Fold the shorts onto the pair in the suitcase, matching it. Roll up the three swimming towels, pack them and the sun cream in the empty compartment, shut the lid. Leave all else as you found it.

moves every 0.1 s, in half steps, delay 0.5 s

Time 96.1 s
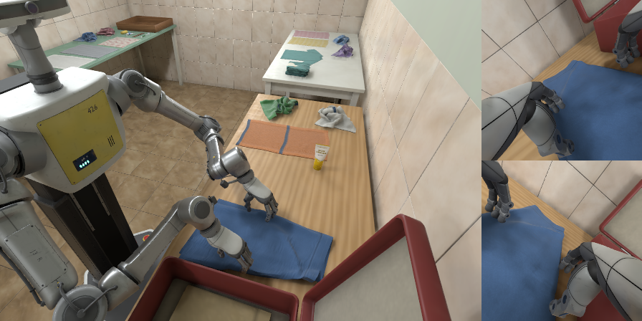C539 R494692360500600499591500458064t512511634i525591636m507591635r489592632e408654308 L516692404500600496411501546064t512489634i525409636m507409635r489408632e460658500

hold
R498500498
hold
hold
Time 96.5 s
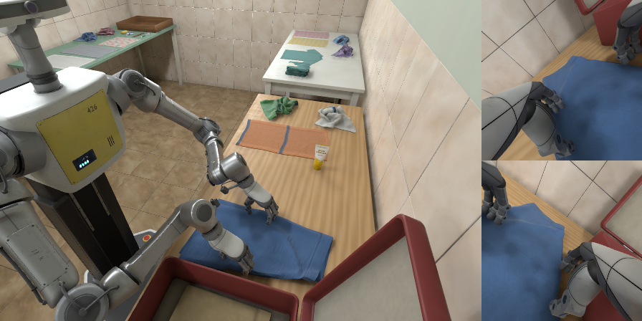C539 R494696360501600500590499455064t512511634i525591636m507591635r489592632e407655309 L517695404501600500410501544064t512489634i525409636m507409635r489408632e460659497

hold
hold
L498500500
hold
hold
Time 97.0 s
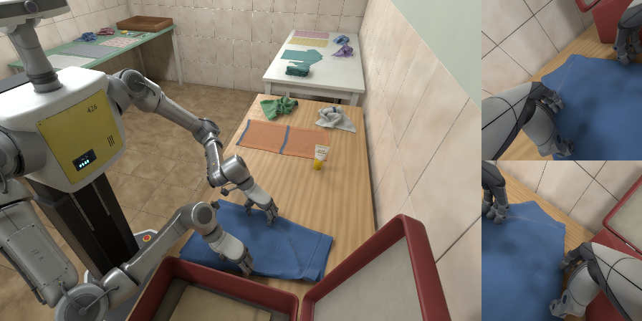C539 R494698359501600500589499455064t512511634i525591636m507591635r489592632e407656309 L517698404501600499410501544064t512489634i525409636m507409635r489408632e459660497

hold
R498506500 L498506500
R498512500 L498512500
R496514500 L498514500
R496514500 L498512498
L498508498
L498504500
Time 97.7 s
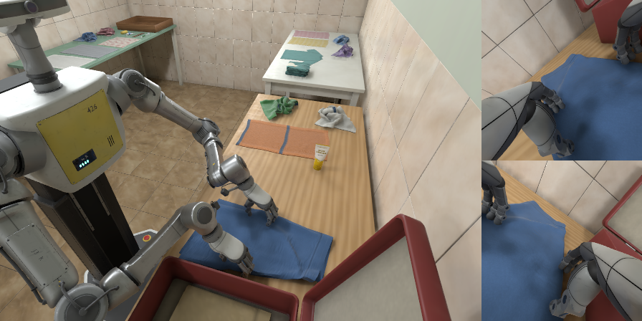C539 R494698359501600500589499455064t512511634i525591636m507591635r489592632e407656309 L517698404501600499410501544064t512489634i525409636m507409635r489408632e459660497

Li499500499
hold
R498506500t500501500i500498500m499498500r500498500 Lt500497500i500501500m500502500r500502500
Rt501505500i500495500m499495500r500495500 L498504500t501494500i500504500m500505500r500505500
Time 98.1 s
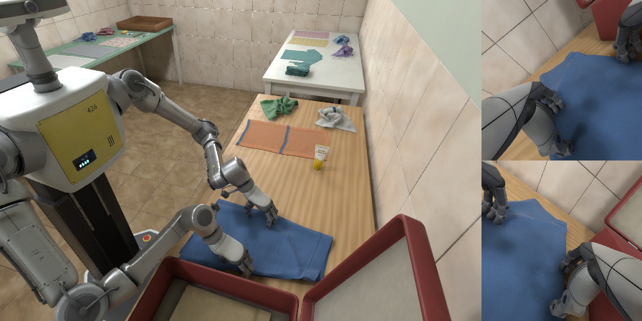C539 R494701359501600500589499455064t512511634i525591636m507591635r489592632e406657310 L517701404501600499410501544064t512489634i525409636m507409635r489408632e458661497

Li500505500
Ri500495500m500495500r500495500 Li500505500m500505500r500505500
Rt501505500i500495500m500495500r500495500 Lt501495500i500505500m500505500r500505500
Ri500495500m500495500r500495500 Li500505500m500505500r500505500
Rt501505500i500495500m500495500r500495500 Li500505500m500505500r500505500
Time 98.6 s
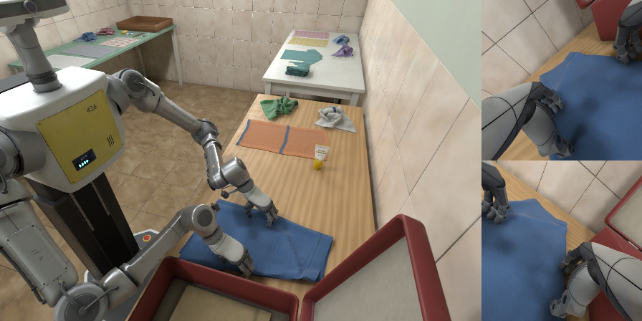C539 R494701359501600500589499455064t512511634i525591635m507591635r489592632e406657310 L517701404501600499410502544064t512490634i525409635m506409635r489408632e458661497

Rt501505500i500495500m500495500r500494500 Lt501495500i500505500m500505500r500506500
Ri500495500m500495500r500494500 Li500505500m500505500r500506500
Rt501506500i500495500m500495500r500494500 Lt501495500i500505500m500505500r500506500
Ri500494500m500495500r500494500 Lt501495500i500505500m500505500r500506500
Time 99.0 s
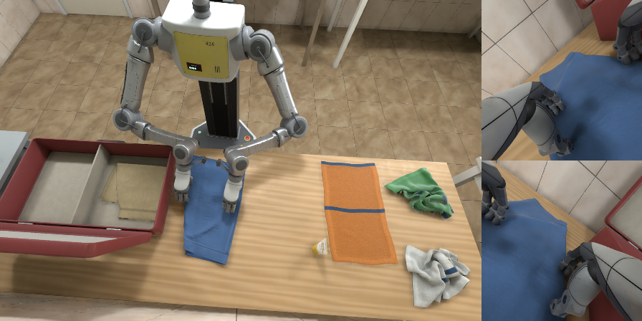C563 R439773348500600499478499403058t512512634i525588636m506585635r489585632e370729422 L488773337500600499522501598057t512487634i525414635m506414635r489415632e564733416

Rt501506500i500494500m500495500r500494500 Lt501495500i500505500m500505500r500506500
Rt501506500i500494500m500495500r500494500 Lt501494500i500505500m500505500r500506500
Rt501506500i500494500m500495500r500494500 Li500505500m500505500r500506500
Rt501506500i500493499m500495500r500494500 Lt501494500i500506500m500505500r500506500
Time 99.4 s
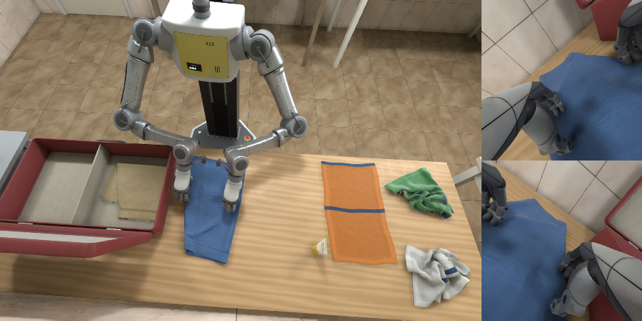C563 R439773348500600499478499403052t512513634i525584636m506578635r489578632e370729422 L488773337500600499522501598050t513485634i525418635m506419635r489422632e564733416

Rt501506500i500493499m500495500r500494500 Lt501494500i500506500m500505500r500506500
Rt501507500i500493500m500495500r500494500 Lt501494500i500506500m500505500r500506500
Rt501507500m500495500r500494500 Lt501493500i500507500m500505500r500506500
Rt501507500i499494500m500495500r500494500 Lt501493500i500507500m500505500r500506499
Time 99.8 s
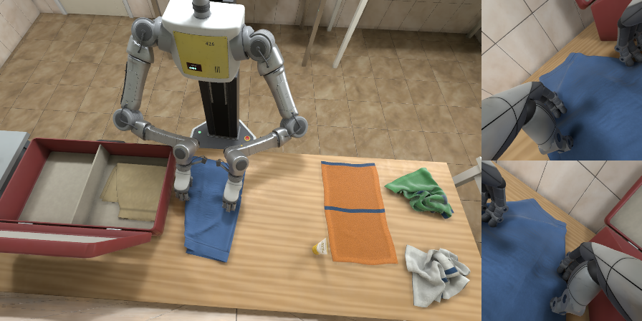C563 R439773348500600499478499403045t513515634i525580636m506573635r489572632e370729422 L488773337499600499522502598044t513483634i525422636m506423635r489428632e564733416

Rt501508500i499493499m500495500r500494499 Lt501493500i500508499m500506500r500506499
Rt501508500i500493499m500495500r500494499 Lt501492500i499508499m500506500r500506500
Rt501508500i500494500m500495500r500494500 Lt501491499i499508499m500506499r500505500
Rt501509500i500495500m500495500 Lt501496499i499507499m500506499r500505500
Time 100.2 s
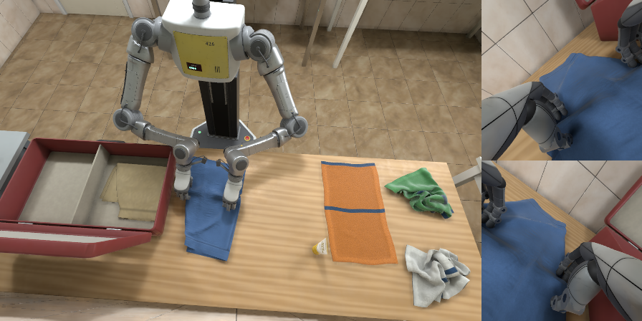C563 R439773348500600499478499403035t513518634i525573636m506566635r489563632e370729422 L488773337499600499522502598034t514479634i525428636m506429635r489436632e564733416

Rt502509500i500494500m500495500 Li500507499m500506499
Rt502510499i500493499m500494499 Li500507499m500505500
Rt501504499i500493499 Lm500504501
Ri499493499 Li500506499m500505500
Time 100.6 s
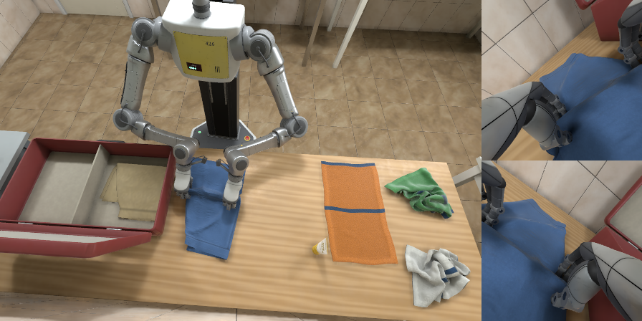C563 R439773348500600499478499403026t514522634i525568636m506561635r489556631e370729422 L488773337499600499522502598025t514475635i525434636m506434636r489443631e564733416

Ri499494500m500497500 Li500506499m500506500
Ri499494500 Lm500506499
Rt501505500i500494499m501500500 Lt502479495i497508496m499505497
Rt502521495i498490496m500495497 Lt504463488i495516492m499509494
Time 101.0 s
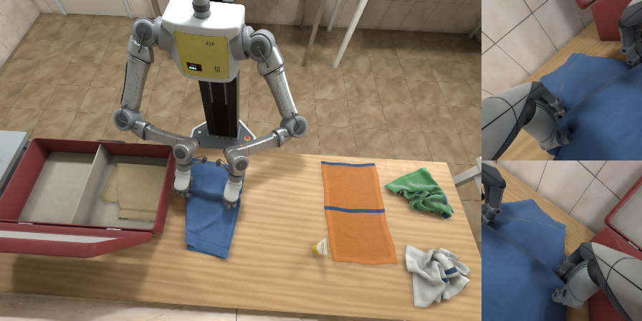C563 R439773348500600499478499403013t515528635i525562636m506554636r489552632e370729422 L488773337499600499522501598017t514474634i525441636m507441635r489448632e564733416

Rt504537487i495482491m499490494 Lt506453479i494521488m499512492
Rt507548478i494477488m498486492 Lt505457481
Rt506546478i493478488 Lt505459480i495522488
Rt506545478 L502506500t505459480i495523488m502512494
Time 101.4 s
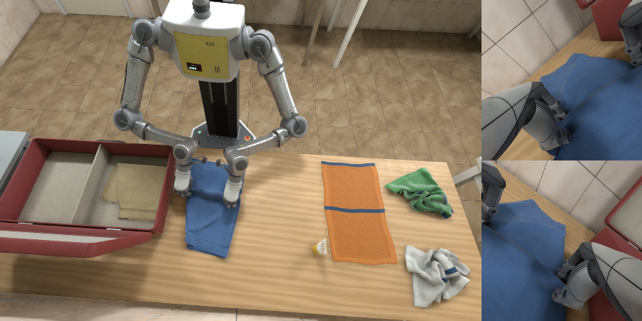C563 R439773348500600499478499403010t515528635i525557636m506552636r489552632e370729422 L488773337499600499522502598013t514474634i526446636m507445636r489448632e564733416

R498508502t506545478i493476487 Lt505458480i494523488m503513494
Rt506545478 Lt506458480
Rt506545478 Lt506457479i493524487m497515493
Rt506545478 Lt506457479
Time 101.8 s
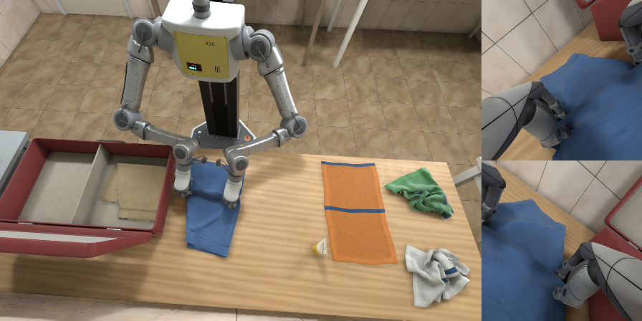C563 R439773348500600499478499403004t516532634i526552635m506553636r489552632e370729422 L488773337499600499522501598003t516466633i524448635m503447634r489449631e564733416

Rt506545478 Lt506456479
Rt506545478 Lt506455478
Rt506545478 Lt506455478
Rt506545478 Lt506455478
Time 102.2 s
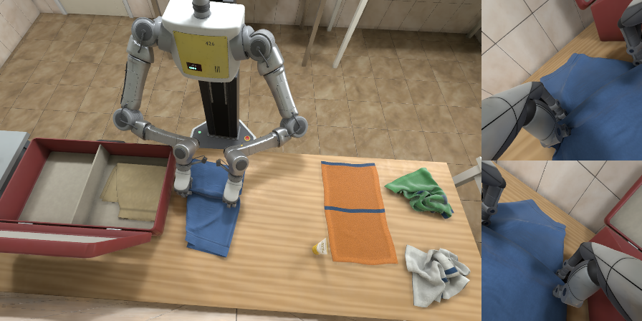C563 R439773348500600499478499403003t516533634i525553635m507553636r489552632e370729422 L488773337499600499522502598002t516466634i525448635m506447635r489448631e564733416

Rt506545478 Lt506455478
Rt506545478 Lt506455478
Rt506545478 Lt506455478
Rt506545478 Lt506455478m497514492
Rt506545478 Lt506455478
Rt506545478 Lt506455478
Rt506545478 Lt506455478
Rt506545478 L502508502t506455478
Rt506545478 Lt506455478
Rt506545478 Lt506455478
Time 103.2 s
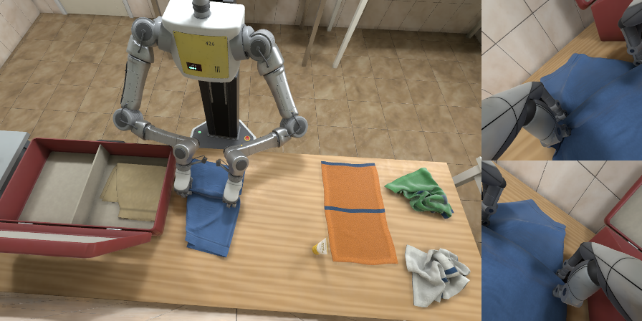C563 R439773348500600499478499403003t516533634i525553635m507553636r489552632e370729422 L488773337499600499522502598002t516466634i525449635m508447636r489448631e564733416

Rt506545478 Lt506455478
Rt506545478 Lt506455478
Rt506545478 Lt506455478
Rt506545478 Lt506455478
Rt506545478 Lt506455478
Rt506545478 Lt506455478
Rt506545478 Lt506455478
Rt506545478 Lt506455478
Rt506545478 Lt506455478
Rt506545478 Lt506455478
Rt506545478 Lt506455478
R500504502t506545478 L502502502t506455478
R498498502t506545478 L502496502t506455478e505492493
R498488500t506545478 L502488502t506455478
R500478502t506545478 L502478502t506455478
R499470504t506545478 L500468502t506455478
R500464502t506545478e494484487 L500462502t506455478
R498462502t506545478 L498462502t506455477
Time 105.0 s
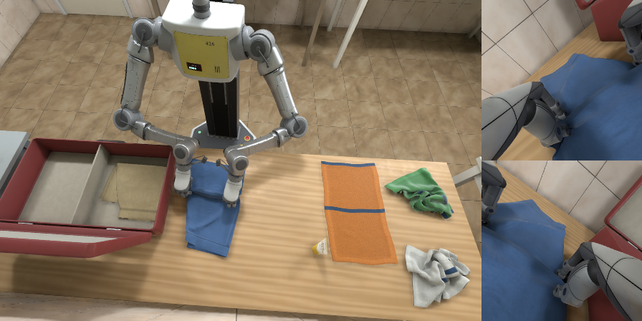C563 R439773348500600499478499403003t516534634i525553635m507553636r489551632e370729422 L488772337499600499522501598002t516466634i525449635m507447636r489448632e564733416

R498462502t506545477 L498462502t506455477
R498462502t506545477 L500462502t506455477
R500462502t506545477i492475486 L500462502t506455477
R500466502t506545477 L500466502t506455477
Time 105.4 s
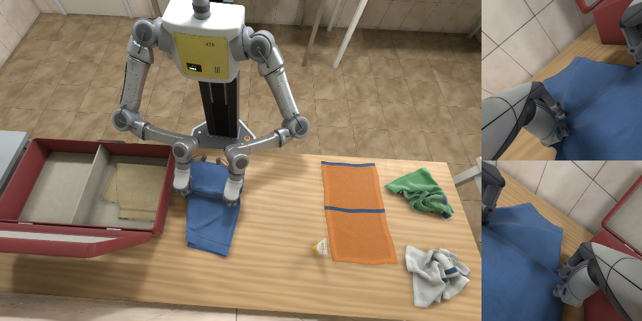C563 R439768348500600499478499403003t516534634i525553635m508554636r489551632e370728422 L488768337500600499522501598002t516466634i525448635m507447636r489448632e565731414

R500472502t506545477 L500472502t506455477
R498480502t506545478i492475487 L500480502t506455477
R500486502t506545478 L498484502t506455477
Rt506545477 Lt506455477
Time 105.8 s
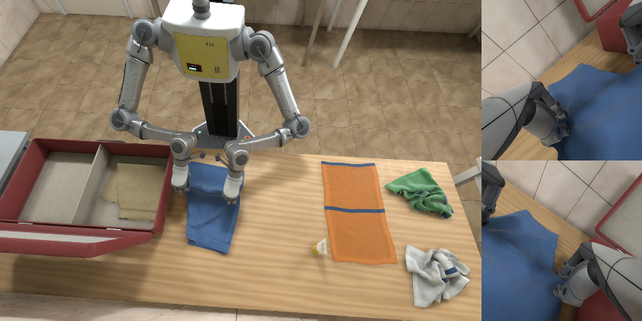C563 R439760348500600499478499403003t516534634i525553635m508554636r489551632e369725419 L488759337500600499522501598002t516465634i525448635m507447636r489448632e566729412

Rt506546477 Lt506455477
Rt506546477 Lt506455477
Rt506546477 Lt506455477
Rt506546477 Lt506455477
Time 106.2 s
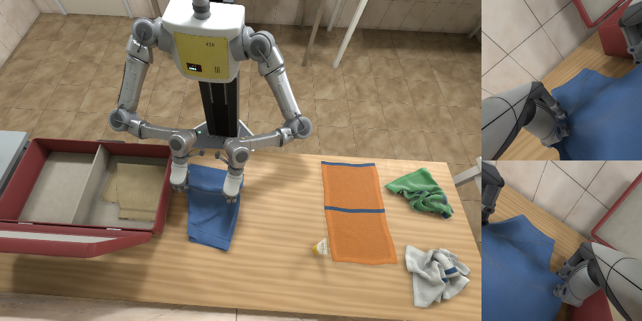C563 R439755348500600499478499403003t516534634i526553635m508554636r489551632e369723417 L488755337500600499522501598002t516465634i525448635m507447636r489448632e566727410

R497496504t506546477 L500496502t506455477
R497488504t506546477 L500488502t506455477
R498480502500498500500t506546477 L499480504t506455477
R500470502t506546477e496482487 L499470504t506455477
R500462502t506546477 L500462502t506455477
R500452502t506546477 L500452502500498498500t506455477
R498446500502498500500t506546477 L499446504t506455477
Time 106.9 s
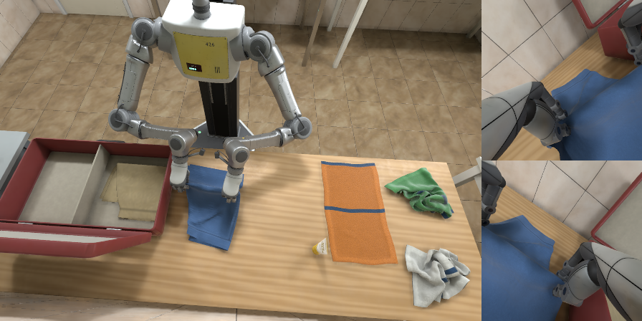C563 R439754348500600499478499403003t516534634i525553635m508554636r489551632e369723417 L488754337500600499522501598002t516465634i525448635m507447636r489448632e566727409

R498442500t506546477 L499442504t506455477
R498442502500498498500t506546477 L499444504502498500500t506455477e497472473
R500442500t506546477 L500442502t506455477
R498444500500498500500t506546477 L498442502t506455477
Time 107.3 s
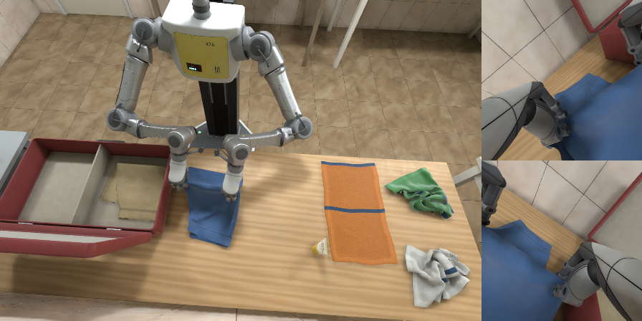C563 R439748348500600499479499402003t516534634i525553635m508554636r489551632e368720415 L488748337499600499522501598002t516465634i525448635m507447636r489448632e566724407

R498442500t506546477e501468478 L497442504t506455477
R498442500t506546477e499462476 L497442504500498500500t506455477
R498442500502498500500t506546477e493454475 L498444502t506455477
R496444499t506546477e485442474 L498442502t506455477
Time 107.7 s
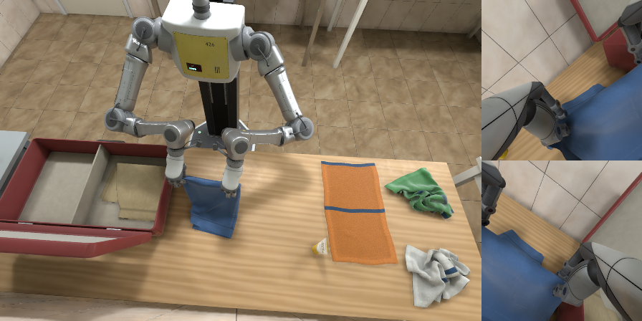C563 R439738348500600499480499402003t516534634i525553635m508554636r489551632e369715411 L488738337500600499521501598002t516465634i525448635m507447636r489448632e566720402

R496444497500498500500t506546477e481434475 L497442504502498498500t506455477
R498444500t506546477e481430477 L497442504t506455477e502452472
R498440500500498500500t506546477e479420479 L498442502500498500500t506455477e518428470
R496440499500496500500t506546477e474412482 L498440502t506455477e524416471
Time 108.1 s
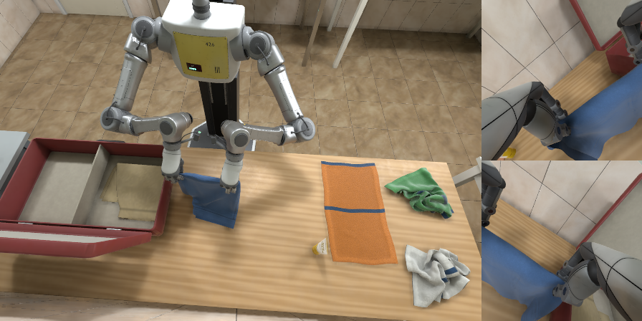C563 R439724347500600499481499402003t516534634i525553635m508554636r489551632e369709407 L488724337500600499519501598002t516466634i525448635m507447636r489448632e564714397

R494436497500496498500t506546477e472406486 L496436503500496500500t506455477e520410472
R490432497500496498500t506546477e473400492 L492432503t506455477e516406474
R488432498t506546477e476402499 L490432503500496500500t506455477e511406477
R486432498500496500500t506546477e484422502 L488432502t506455477e503410480
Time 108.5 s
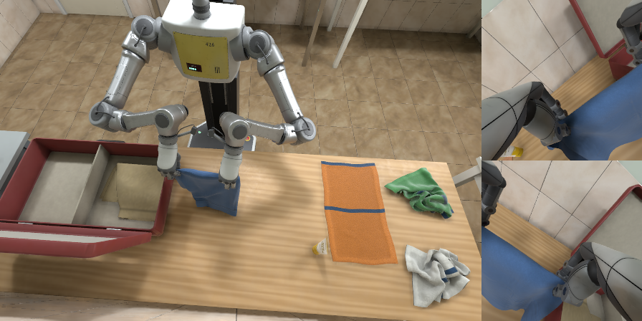C563 R438712346500600500482500402003t516534634i525553635m508554636r489551632e366695401 L487712338500600500518500598002t516466634i525448635m507447636r489448632e563706391

R484436496t506546477e488448502 L488434502502496500500t506455477e496422483
R485442494500496498500t506546477 L486440502t506455477e494430487
R483450494500496498500t506546477 L484450502500498500500t506455477e487446488
R480458495500496500500t506546477 L482458502500496500500t506455477e487454490
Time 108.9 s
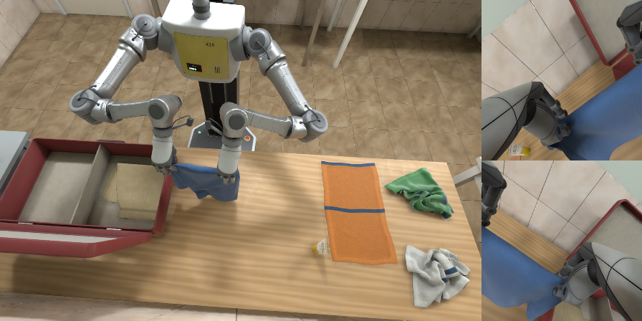C563 R437699345500600500485500401003t516534634i525553635m508554636r489551632e360674398 L487699337500600500516500599002t516466634i525448635m507447636r489448632e568687385

R478472495500496500500t506546477e495492505 L480470501t506455477e485462490
R474480495t506546477e487496508 L478478501500498500500t506455477e483474490
R469486494500498500500t506546477 L468484500t506455477e472486484
R461486493t506546477 L460486497500498500500t506455477e462488481
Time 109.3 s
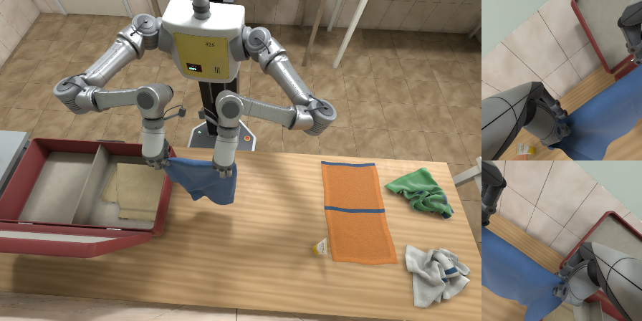C563 R435685344500600500487500401003t516534634i525553635m508554636r489551632e357661399 L484685337500600500513500599002t516466634i525448635m507447636r489448632e568668382

R453486492t506546477 L454486496t506455477e462474483
R446490493500498500500t506546477 L448488495498498500500t506455477e460466485
R442490492t506546477 L442488494t506455477
R439490492t506546477 L438488494t506455477
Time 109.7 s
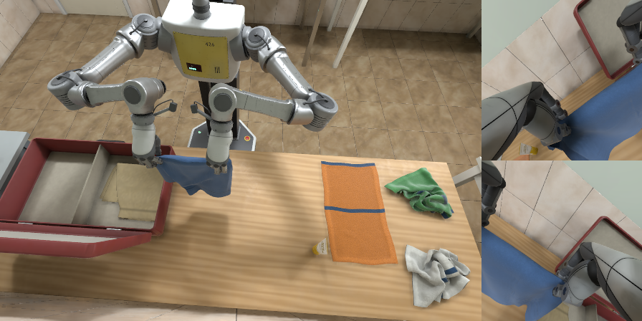C563 R430679342500600500489500401003t516534634i525553635m508554636r489551632e354657401 L480679337500600500511500599002t516466634i525448635m507447636r489448632e565659380

R437490490500498500500t506546477 L437490492500498502500t506455477
R437492490t506546477 L437492492t506455477
R437492492t506546477 L437494492t506455477
R439494492498498500500t506546477 L439494492t506455477
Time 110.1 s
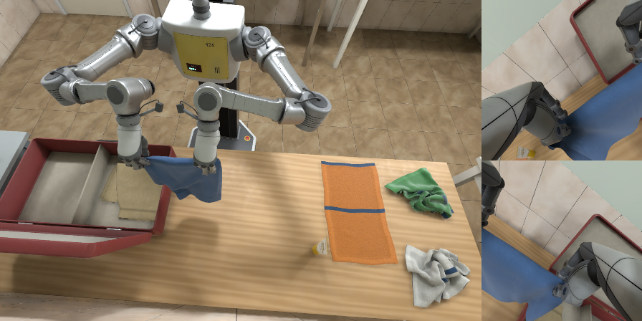C563 R420677340500600500491500400003t516534634i525553635m508554636r489551632e348656405 L470676335501600500509500600002t516466634i525448635m507447636r489448632e556654376

R441496490t506546477e472500527 L442494492498498500500t506455477
R445496491t506546477e479502521 L446496493t506455477
R447496491t506546477e484514516 L448498493t506455477
R449500491t506546477 L449500491t506455477
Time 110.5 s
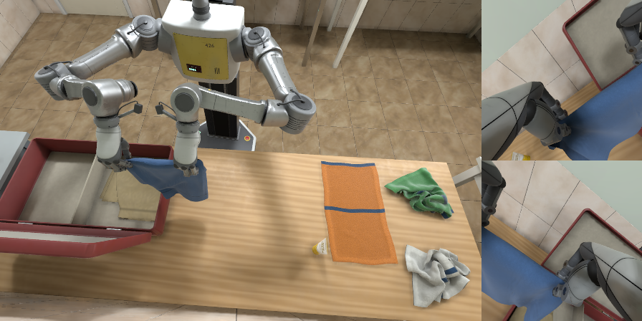C563 R406675337500600500492500400003t516534634i525553635m508554636r489551632e340657411 L456675333500600501508499600002t516466634i525448635m507447636r489448632e543652372

R449498489t506546477 L449496491500500502500t506455477
R451500492t506546477 L450500494t506455477
R451498492t506546477 L451500492t506455477
R451500490t506546477 L451500492t506455477
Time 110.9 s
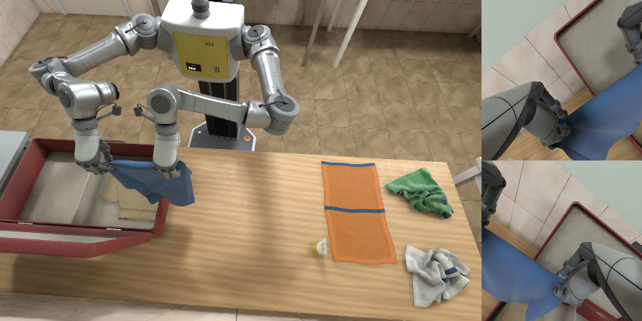C563 R393674334500600499493500400003t516534634i525553635m508554636r489551632e334657417 L442674331501600500507500600002t516466634i525448635m507447636r489448632e529650369

R451502490t506546477 L451500492t506455477
R449500489t506546477 L451502490t506455477
R451502490t506546477 L451502490t506455477
R451504492t506546477 L451502492t506455477
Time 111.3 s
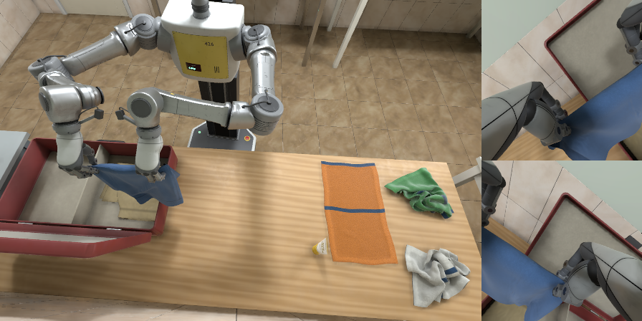C563 R382675332500600500493500400003t516534634i525553635m508554636r489551632e330658422 L432674329501600501507499600002t516466634i525448635m507447636r489448632e517649369

R451504492t506546477 L451504490t506455477
R451502490t506546477 L453504490t506455477
R451504490t506546477 L453504490t506455477
R453506490t506546477 L453506490t506455477e439494522
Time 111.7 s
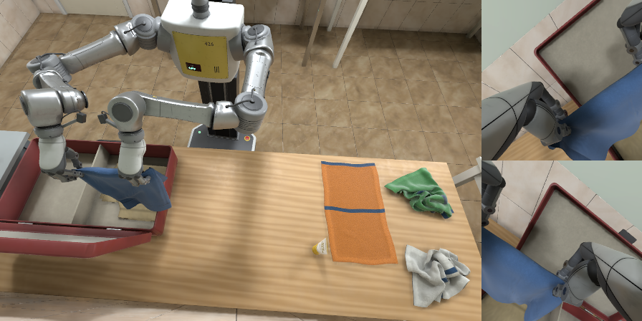C563 R369676329500600500493500400003t516534634i525553635m508554636r489551632e327659425 L419675325501600501507499600002t516466634i525448635m507447636r489448632e505649370

R459506493t506546477e500500502 L459506491t506455477
R467504494t506546477 L469502492t506455477
R476500495t506546477 L478500495t506455477
R486500498t506546477 L486502498t506455477
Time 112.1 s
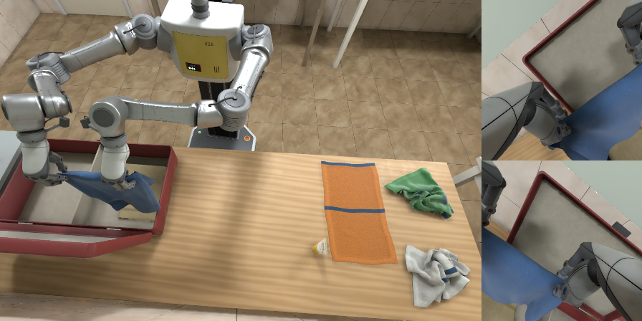C563 R357677326501600500492500400003t516534634i525553635m508554636r489551632e325659428 L407677323501600501507499600002t516466634i525448635m507447636r489448632e493648373

R494498501t506546477 Lt506455477
Rt506546477 Lt506455477
R504496503t506546477 Lt506455477
Rt506546477 Lt506455477
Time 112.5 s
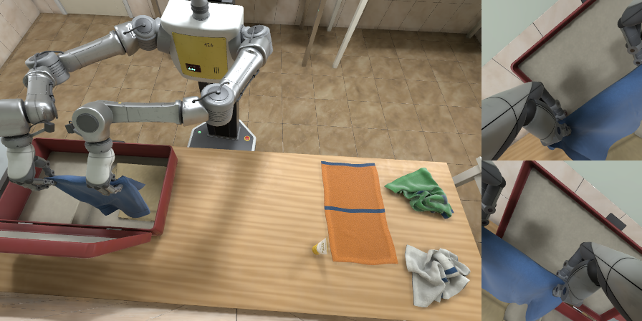C563 R347679323501600500493500400003t516534634i525553635m508554636r489551632e324659429 L397679320501600501507499600002t516466634i525448635m507447636r489448632e482647377

Rt506546477 Lt506455477
Rt506546477 Lt506455477
R503494504t506546477 Lt506455477
R505494505t506546477 L505496505t506455477
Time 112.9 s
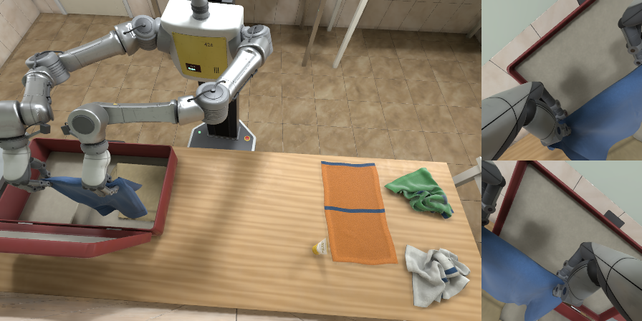C563 R345680323500600500493500400003t516534634i525553635m508554636r489551632e324660429 L395679319500600500507500600002t516466634i525448635m507447636r489448632e479647378

Rt506546477 Lt506455477
Rt506546477 Lt506455477
Rt506546477 Lt506455477
R504496503t506546477 Lt506455477
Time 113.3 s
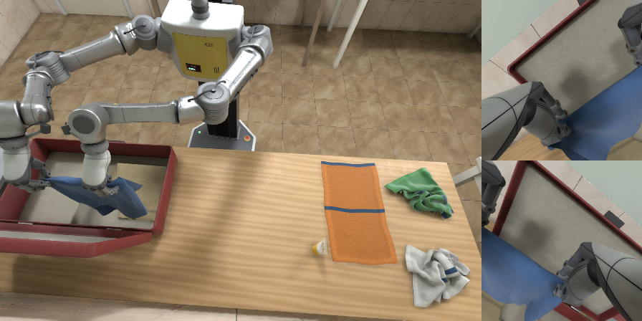C563 R345680323500600499492500400003t516534634i525553635m508554636r489551632e324660429 L395679319500600500507500600002t516466634i525448635m507447636r489448632e479647378

Rt506546477 Lt506455477
Rt506546477 Lt506455477
Rt506546477 Lt506455477
Rt506546477 Lt506455477
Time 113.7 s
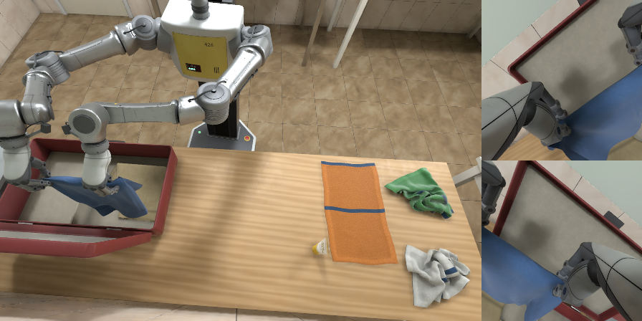C563 R345680323500600499492500400003t516534634i525553635m508554636r489551632e324660429 L395679319500600500507500600002t516466634i525448635m507447636r489448632e480647378

Rt506546477 Lt506455477
Rt506546477 Lt506455477
Rt506546477 Lt506455477
Rt506546477 Lt506455477
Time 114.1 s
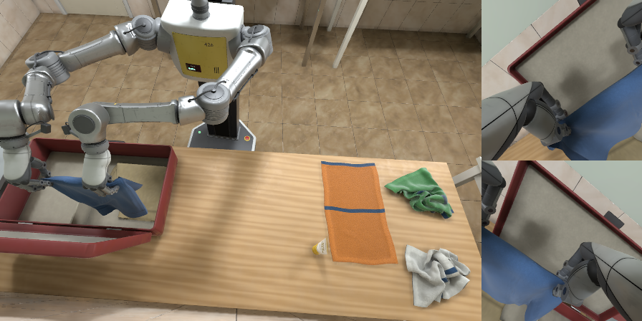C563 R345680323500600500492500400003t516534634i525553635m508554636r489551632e324659429 L395679319500600500507500600002t516466634i525448635m507447636r489448632e480647378

Rt506546477 Lt506455477
Rt506546477 Lt506455477
Rt506546477 Lt506455477
Rt506546477 Lt506455477
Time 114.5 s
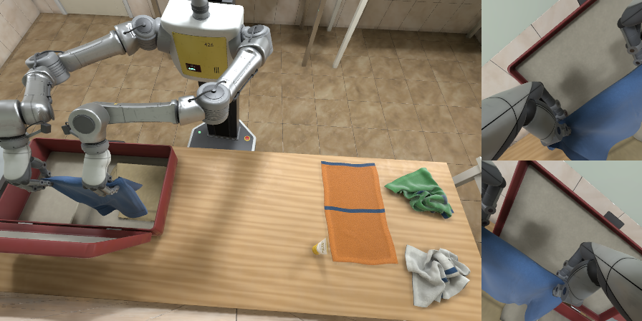C563 R345680323500600499492500400003t516534634i525553635m508554636r489551632e324659429 L395679319500600500507500600002t516466634i525448635m507447636r489448632e480647378

Rt506546477 Lt506455477
Rt506546477 Lt506455477
Rt506546477 Lt506455477
Rt506546477 Lt506455477
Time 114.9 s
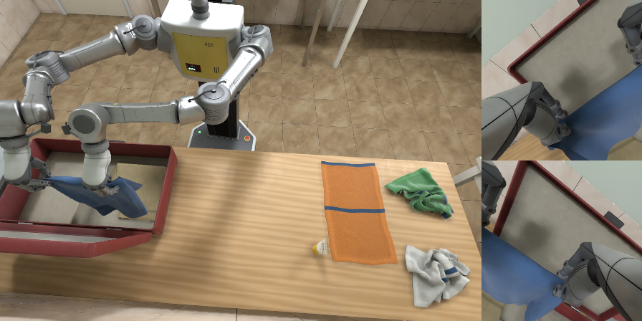C563 R345680323500600499492500400003t516534634i525553635m508554636r489551632e324659429 L395679319500600500507500600002t516466634i525448635m507447636r489448632e480647378

Rt506546477 Lt506455477
Rt506546477 Lt506455477
Rt506546477 Lt506455477
Rt506546477 Lt506455477
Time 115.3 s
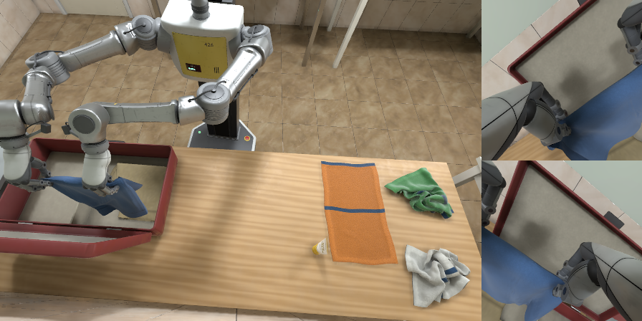C563 R345680323500600499492500400003t516534634i525553635m508554636r489551632e324659429 L395679319500600500507500600002t516466634i525448635m507447636r489448632e480647378

Rt506546477 Lt506455477
Rt506546477 Lt506455477
Rt506546477 Lt506455477
Rt506546477 Lt506455477
Rt506546477 Lt506455477
Rt506546477 Lt506455477
Rt506546477 Lt506455477
Rt506546477 Lt506455477
Rt506546477 Lt506455477
Rt506546477 Lt506455477
Rt506546477 Lt506455477
Rt506546477 Lt506455477
Rt506546477 Lt506455477
Rt506546477 Lt506455477
Rt506546477 Lt506455477
Rt506546477 Lt506455477
Rt506546477 Lt506455477
Rt506546477 Lt506455477
Rt506546477 Lt506455477
Rt506546477 Lt506455477
Rt506546477 Lt506455477
Rt506546477 Lt506455477
Rt506546477 Lt506455477
Rt506546477 Lt506455477
Rt506546477 Lt506455477
Rt506546477 Lt506455477
Rt506546477 Lt506455477
Rt506546477 Lt506455477
Rt506546477 Lt506455477
Rt506546477 Lt506455477
Rt506546477 Lt506455477
Rt506546477 Lt506455477
Rt506546477 Lt506455477
Rt506546477 Lt506455477
R502498502t506546477 L504500503t506455477
R502504500t506546477 L504504501498500500500t506455477
R503512496498498500500t506546477 L502512498496500501500t506455477
R501518494496498499500t506546477 L501518496496500501500t506455477
R499526494494500501500t506546477 L501526494494500501500t506455477
R499532492492500501500t506546477 L501532492492500501500t506455477
R499538492492500501500t506545477 L501536492492500501500t506455477
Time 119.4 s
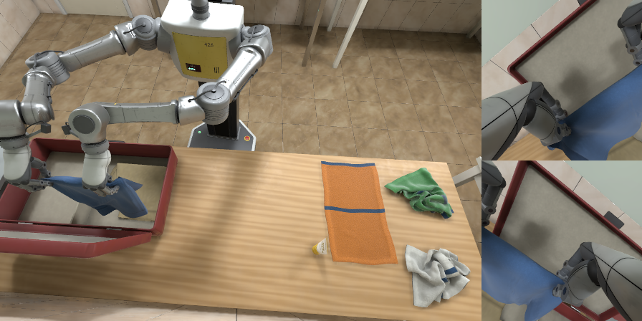C563 R345680323500600499492499400003t516534634i525553635m508554636r489551632e324660429 L395679319500600500507500600002t516466634i525448635m507447636r489448632e480647378

R501538492492500501500t506545477 L501540492492500501500t506455477
R501538494490500501500t506545477 L501540494492500501500t506455477
R503538496490500501500t506545477 L503540496492500501500t506455477
R502540498492500501500t506545477 L502538498490500501500t506455477
